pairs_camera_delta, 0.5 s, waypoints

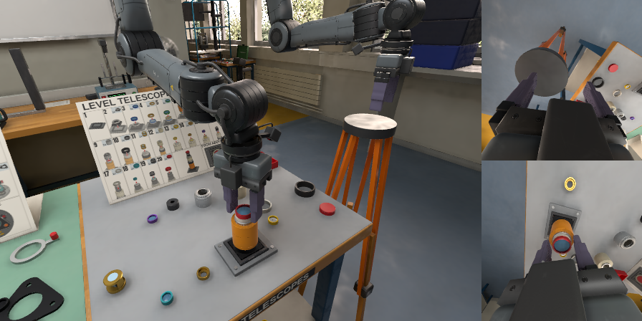R 7 96 478, 4 88 48, -84 -23 49, 46. L 391 -163 667, 4 88 48, -68 38 -63, 94. Base. Camera 1272, -4 -88 -48

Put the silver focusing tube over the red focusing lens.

R: position x=-2 y=-16 z=-7 rotation rx=-0.1 ry=-0.7 rz=-0.3 grip=-1 | L: position x=+0 y=+0 z=+0
